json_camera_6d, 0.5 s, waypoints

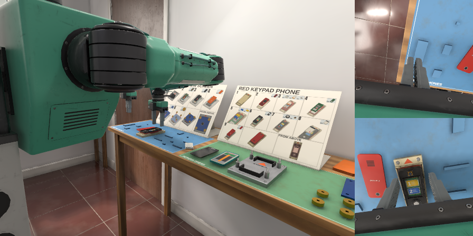R -104 27 1062, -2 98 21, 70 17 -69, 54. L -299 -46 1224, -2 98 20, 73 15 -67, 3. Base. Camera 305, 3 -98 -21
{"right": {"position": [-0.104, 0.027, 1.062], "rotation": [0.710, -0.130, 0.692, 0.704, 0.166, -0.691], "gripper": 0.054}, "left": {"position": [-0.299, -0.046, 1.224], "rotation": [0.688, -0.130, 0.714, 0.725, 0.154, -0.671], "gripper": 0.003}, "base": [0.000, 0.000, 0.000]}

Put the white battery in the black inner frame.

{"right": {"position": [0.014, 0.057, 0.909], "rotation": [0.223, -0.196, 0.955, 0.974, 0.075, -0.212], "gripper": 0.054}, "left": {"position": [-0.299, -0.046, 1.223], "rotation": [0.688, -0.130, 0.714, 0.725, 0.155, -0.671], "gripper": 0.007}, "base": [0.000, 0.000, 0.000]}
